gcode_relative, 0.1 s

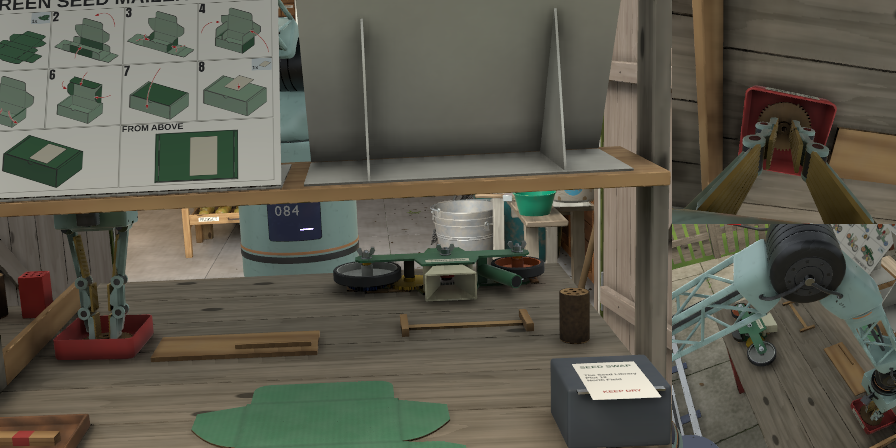R 848 -269 887, 11 0 -99, 0 100 0, 20. Camera 2398 171 1363, -98 -3 -21, -2 100 -5

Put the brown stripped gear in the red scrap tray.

G91 G1 X0.0 Y0.0 Z0.0 A0.0 B0.0 C0.0 S0.5
